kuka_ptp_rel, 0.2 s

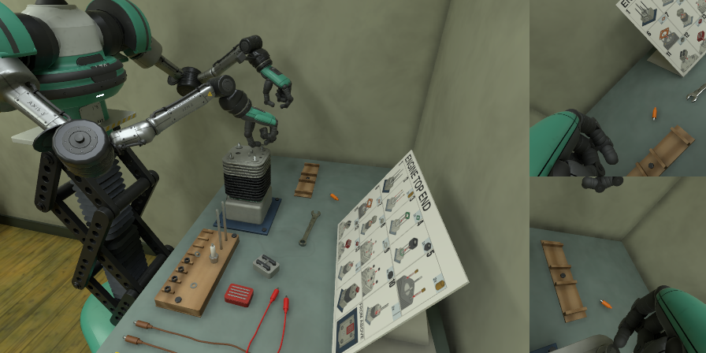R joints 51 10 -58 87 33 -68 19, 513 102 220, 8 2 -100, 75 66 7, 3, tips 17 32 107, 19 57 109, 6 44 65, -11 43 57, -22 41 52. L joints 22 41 -5 109 44 -84 7, 502 304 273, 0 0 -100, -98 18 0, 10, tips 18 -29 106, 17 -64 108, 6 -43 74, -10 -40 66, -22 -39 59. Torso joints 387. Base. Camera 747 -676 582, -25 83 -49, 96 28 -1

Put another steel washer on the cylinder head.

R: PTP_REL {A1 0.00, A2 -0.08, A3 0.01, A4 -0.34, A5 0.05, A6 0.22, A7 -0.16}
R: GRIP(0.0)
L: PTP_REL {A1 0.10, A2 -0.04, A3 -0.09, A4 -0.11, A5 -0.04, A6 0.01, A7 -0.02}
L: GRIP(10.0)
